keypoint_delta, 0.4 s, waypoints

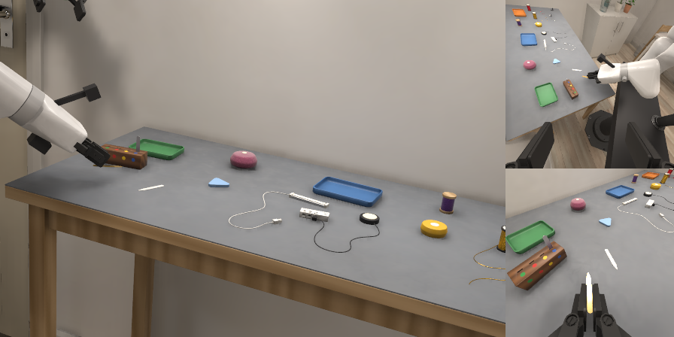R -267 461 1327, 73 61 32, 40 0 -92, 7. L -403 225 1590, 39 63 -67, -75 -21 -63, 89. Camera 522, 3 33 94, 100 -10 0

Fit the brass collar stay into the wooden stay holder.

R521447559482545427460544414
